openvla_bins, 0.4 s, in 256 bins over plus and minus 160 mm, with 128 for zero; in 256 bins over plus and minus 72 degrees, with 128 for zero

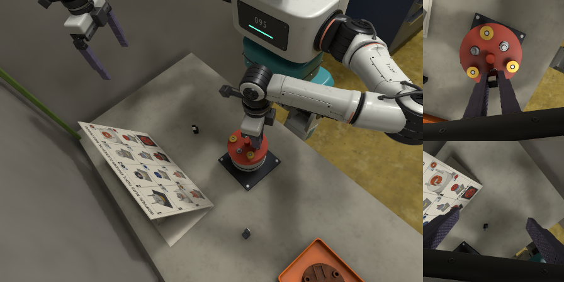R -293 -250 786, 17 49 86, 23 -86 45, 128. L 139 -1 784, 17 49 86, 35 -84 41, 18. Base. Camera 866, -16 -49 -86

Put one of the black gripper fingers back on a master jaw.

128 128 128 128 128 128 255 129 130 132 128 128 128 0 128 128 128
